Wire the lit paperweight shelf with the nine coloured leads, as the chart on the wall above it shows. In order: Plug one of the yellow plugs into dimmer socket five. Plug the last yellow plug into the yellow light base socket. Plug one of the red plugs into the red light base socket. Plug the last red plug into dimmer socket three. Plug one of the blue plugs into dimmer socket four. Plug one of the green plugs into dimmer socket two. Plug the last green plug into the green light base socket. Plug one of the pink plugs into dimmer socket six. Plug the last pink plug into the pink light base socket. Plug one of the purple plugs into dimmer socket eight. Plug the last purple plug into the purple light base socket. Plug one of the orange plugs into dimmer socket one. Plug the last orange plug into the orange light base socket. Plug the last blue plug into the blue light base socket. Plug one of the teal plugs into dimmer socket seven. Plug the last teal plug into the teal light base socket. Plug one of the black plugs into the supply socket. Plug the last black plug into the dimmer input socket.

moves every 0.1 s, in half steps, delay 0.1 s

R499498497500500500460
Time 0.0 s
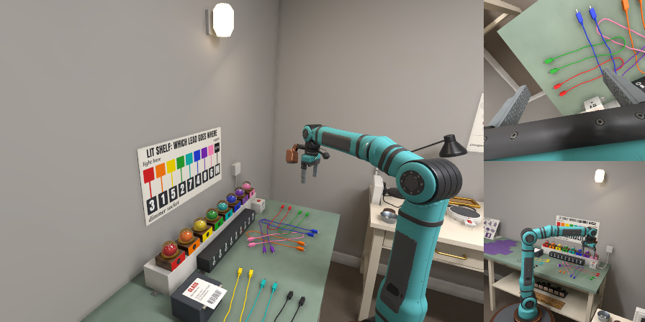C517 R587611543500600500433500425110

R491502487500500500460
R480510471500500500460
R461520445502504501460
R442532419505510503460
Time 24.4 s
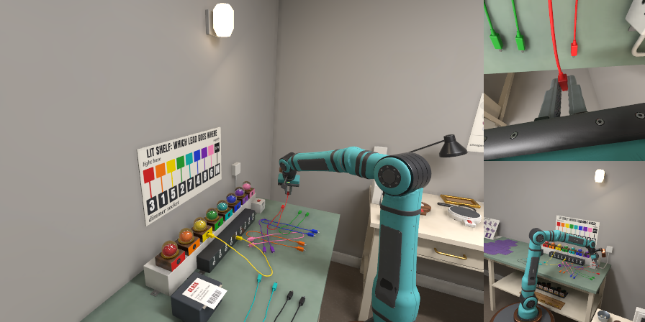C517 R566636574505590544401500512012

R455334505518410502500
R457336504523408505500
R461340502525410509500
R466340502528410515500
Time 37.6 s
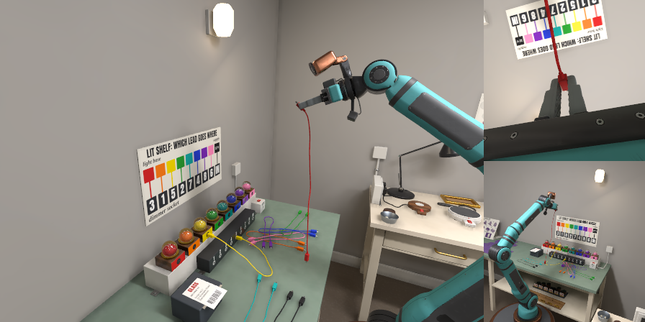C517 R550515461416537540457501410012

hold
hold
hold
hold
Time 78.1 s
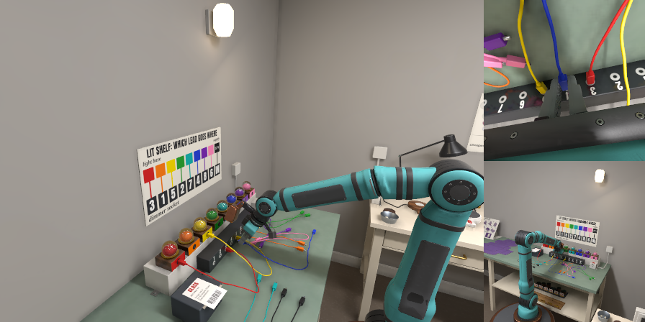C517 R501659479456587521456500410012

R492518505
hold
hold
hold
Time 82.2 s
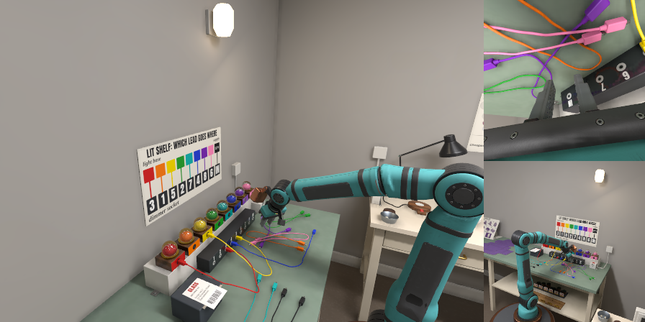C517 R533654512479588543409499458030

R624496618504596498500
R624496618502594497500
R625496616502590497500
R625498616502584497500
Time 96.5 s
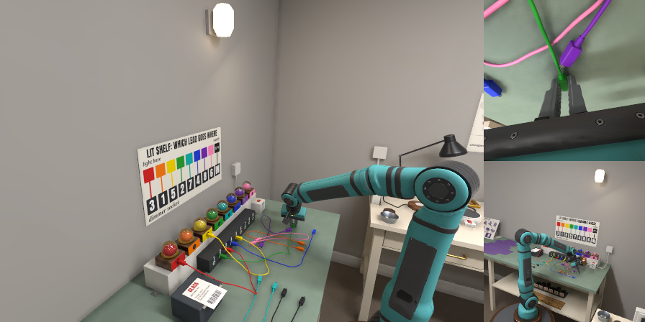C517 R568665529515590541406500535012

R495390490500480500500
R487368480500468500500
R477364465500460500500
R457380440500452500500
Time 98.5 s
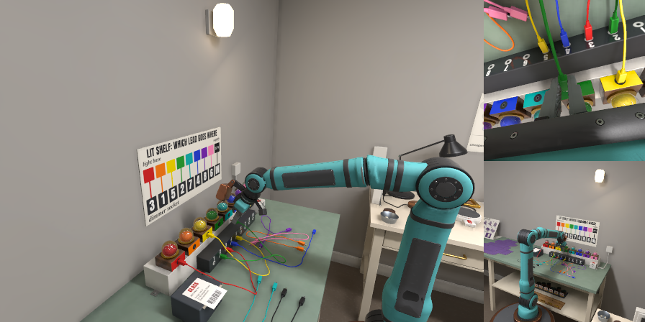C517 R492639486460589521454501411012

R460534511
R479522508
hold
hold
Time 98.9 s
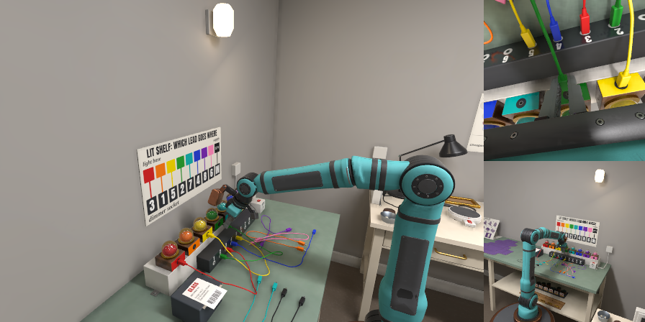C517 R486644488459589520457500410012

hold
hold
R495498504
R489496507499500497500
R485496509
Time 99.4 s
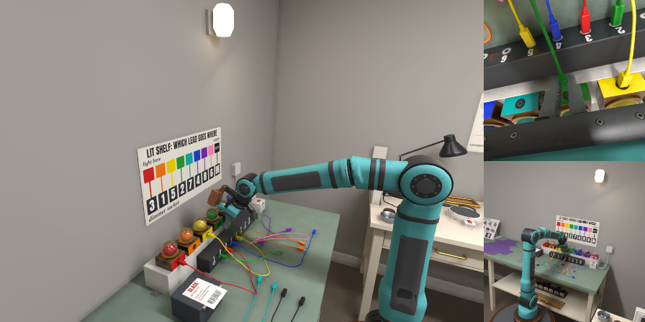C517 R485644488460589520456500410012

R486496508
R486496508
R486498508
R483498508
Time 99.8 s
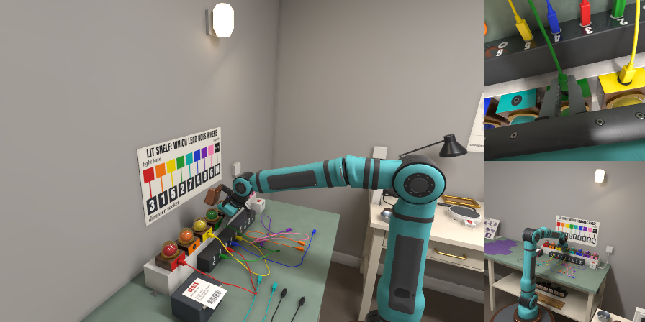C517 R483644489461590519457500410012

R482498510
hold
R487500506
hold
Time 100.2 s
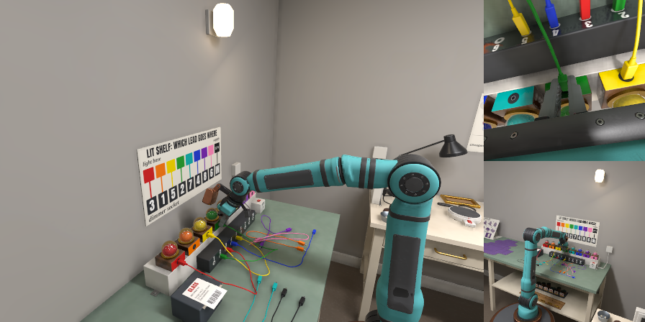C517 R481644490461590519456500410012

hold
R497498501501500503510
R501498498501500503511
hold
R510494495
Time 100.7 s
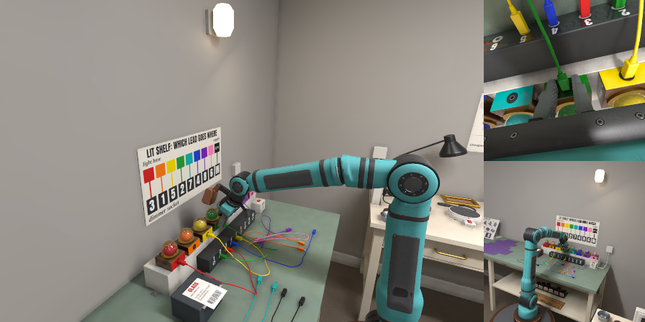C517 R480644490461590519456500410023

R519480493
R537466490500496500500
R571468493500474500500
R599482496500448500507
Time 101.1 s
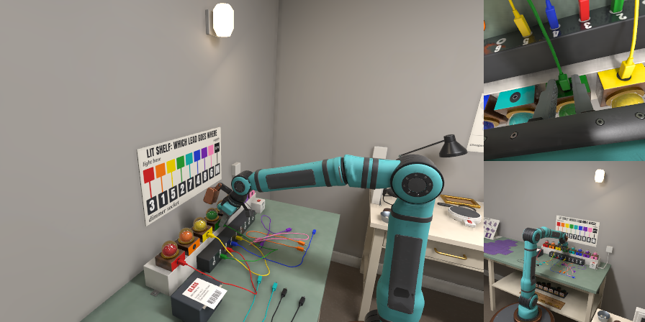C517 R483642489461590519457500410023

R609504503500428500500
R605520509500418500500
R599536512500414500500
R595546515500410500500
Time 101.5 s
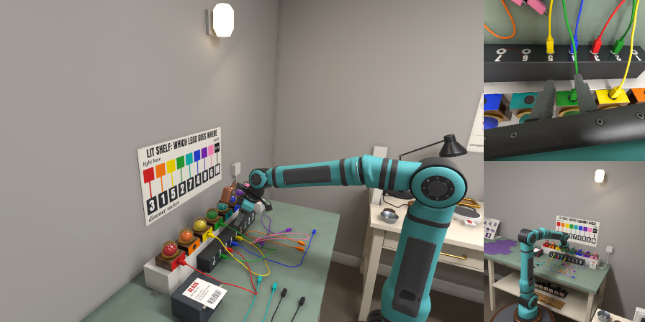C517 R499641490457590505490501401030

R587556512500420500500
R575566509498436499500
R552564507498458499500
R531556503
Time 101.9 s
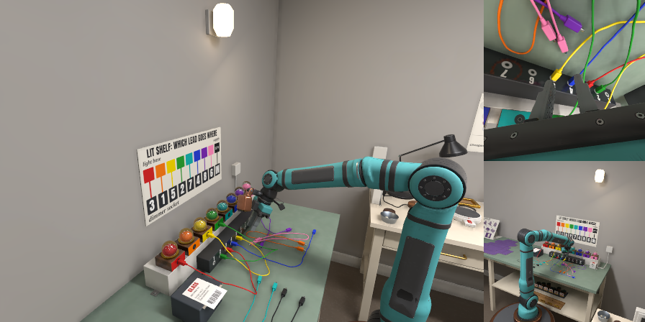C517 R514650492458590485535501406030

R513538501
hold
hold
hold
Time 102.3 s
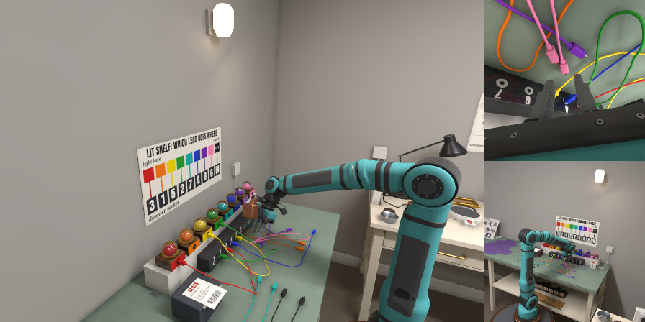C517 R517658493460590481544500410030

hold
R494512494501502498489
R489526491502504497500
R486540489502506497500
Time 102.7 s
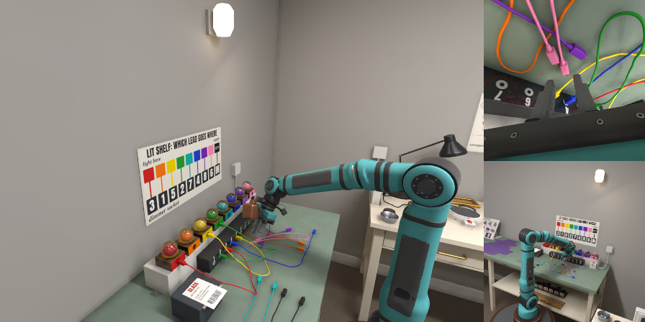C517 R517658492461590481544500410019

R488544490
R493538493501504498500
R498528496
R501516498
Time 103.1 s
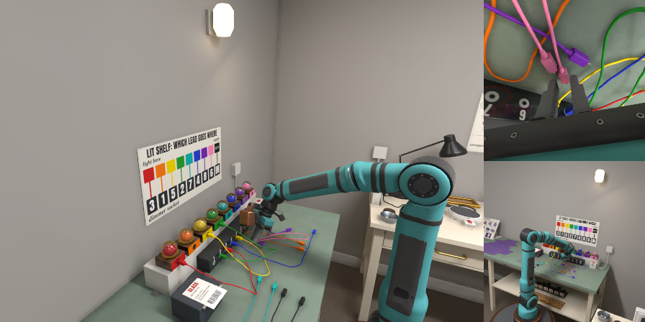C517 R515666491462591483541500409019

R503508499
hold
hold
hold
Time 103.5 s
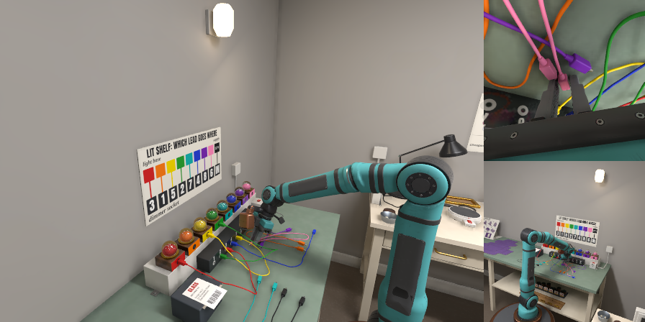C517 R515668491462591483541500409019

R501498498500500500481
hold
hold
hold
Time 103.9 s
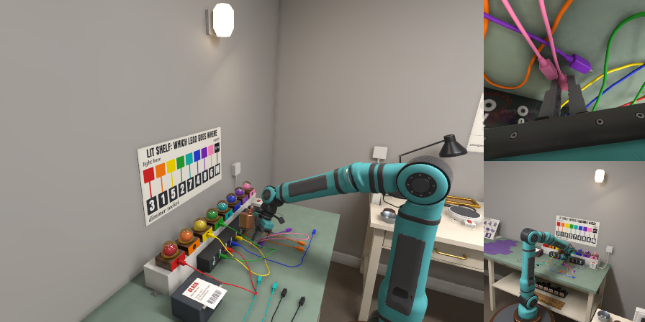C517 R515668491462591483541500409012

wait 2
R504480500
R508460503
R513432506500502500500
R515408510500506500500
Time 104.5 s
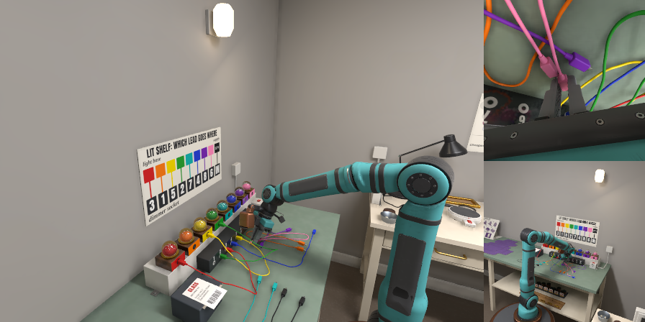C517 R516665491462591483541500409012

R518380513500514500500
R516358520499524502500
R515338526500536504500
R511324528498546511500
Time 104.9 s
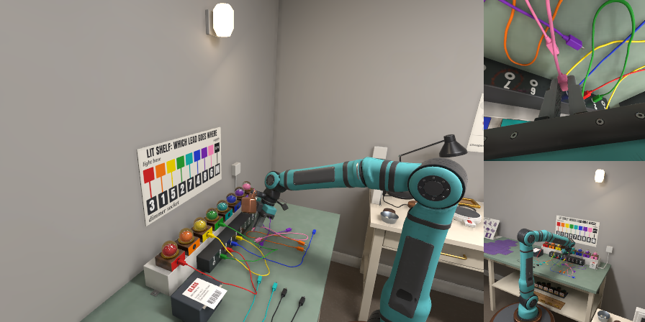C517 R518648493461591486535500406012

R509316531498554518500
R507312530500558523500
R506310528500560531500
R506308525504560535500
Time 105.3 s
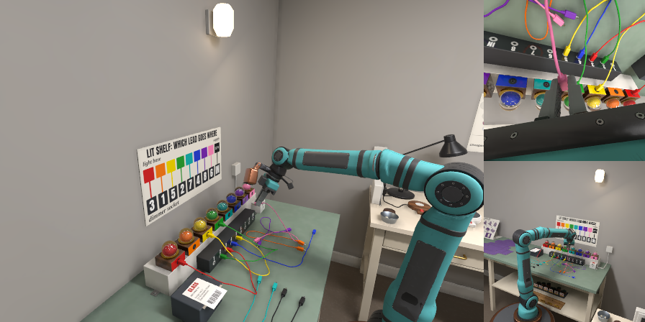C517 R519615499450586499502500400012

R506308520508558540500
R504308519511554542500
R503306514515548545500
R501308513517538544500
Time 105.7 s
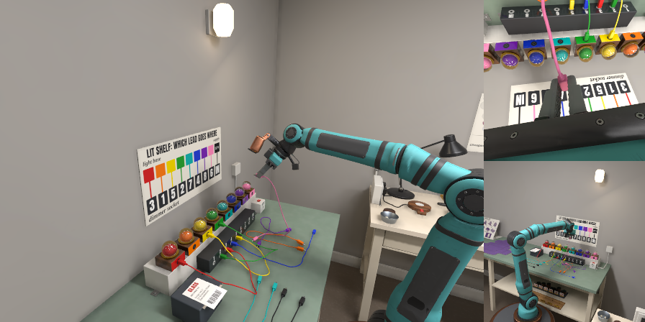C517 R520584503435573521470500405012

R504310509518524542500
R502316508518512539500
R502328508516504534500
R503344507514502530500
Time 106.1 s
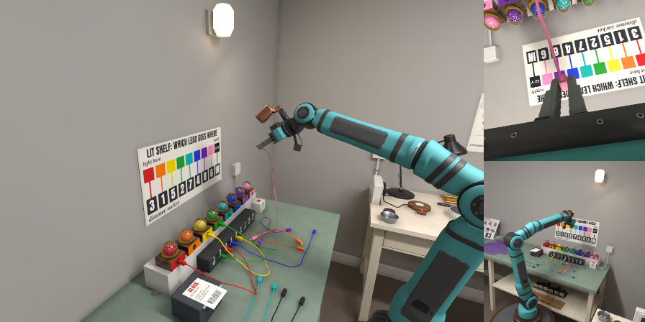C517 R520556505426557535457500410012

R503364507513500525500
R501380506510500518500
R501400503508500514500
R501418503505500510500
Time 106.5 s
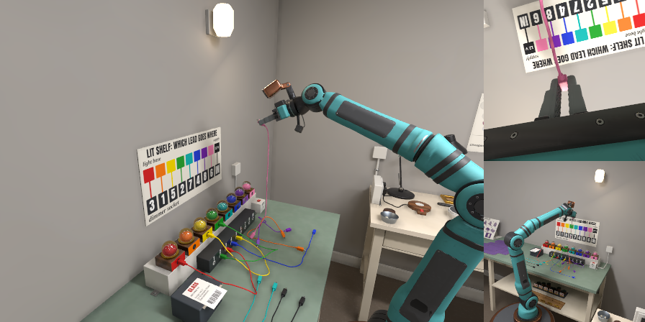C517 R521533506419543539457500410012

R502438501
R502454501504500505500
hold
R501486498
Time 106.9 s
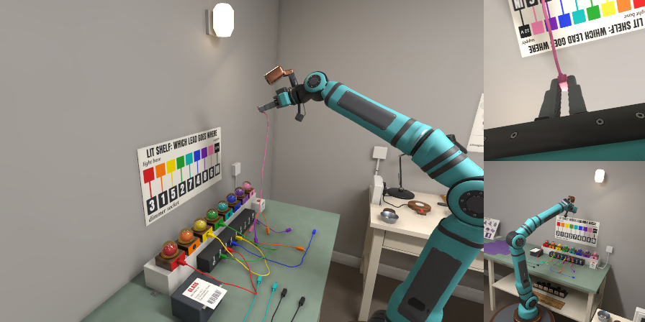C517 R520521506417538540456500410012

hold
hold
hold
hold
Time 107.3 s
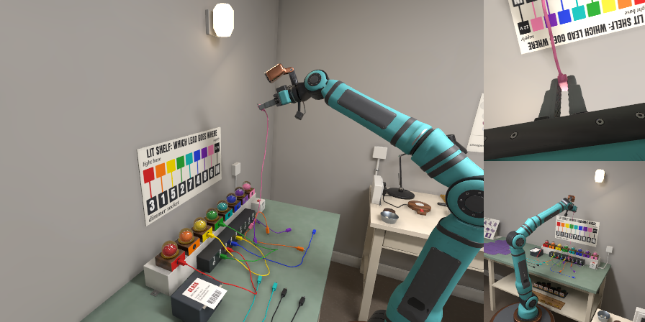C517 R520520506417537541456501410012

hold
hold
hold
hold
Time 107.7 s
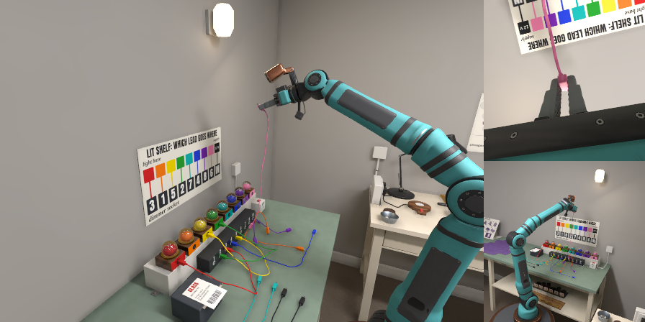C517 R520520506417537541456501410012

R503462499
R504428500
R517408511
R532410525
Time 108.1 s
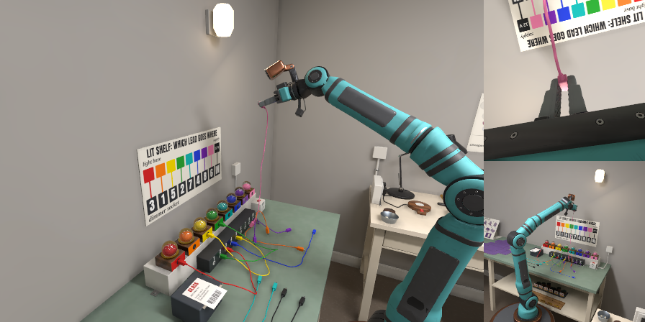C517 R521513507417538541456501410012

R556420542
R573430557
R585442568
R590454571
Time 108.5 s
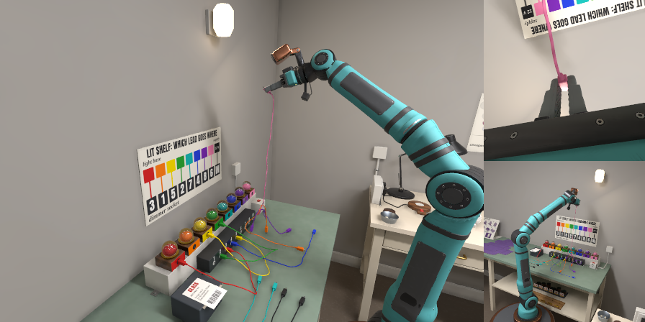C517 R529500514417537540457500410012

R590468571500500500500
R592478572
R591492574
R591504574
